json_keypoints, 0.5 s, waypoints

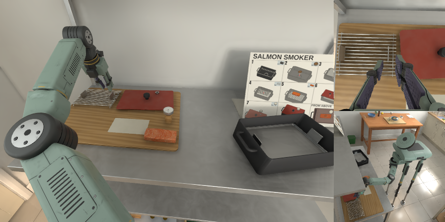R 842 366 115, 36 1 -93, 3 -100 0, 28. Base. Head 6 38. Camera 242 9 457, 78 8 -62, 11 -99 0
{"arm": {"points": [798.9, 364.7, 227.0, 841.2, 389.7, 114.9, 842.5, 341.8, 115.0]}, "base": [0.0, 0.0, 0.000], "head": [0.106, 0.664]}

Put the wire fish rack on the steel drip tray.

{"arm": {"points": [803.7, 368.4, 220.7, 846.7, 394.3, 109.1, 848.1, 346.4, 108.8]}, "base": [0.0, 0.1, 0.000]}
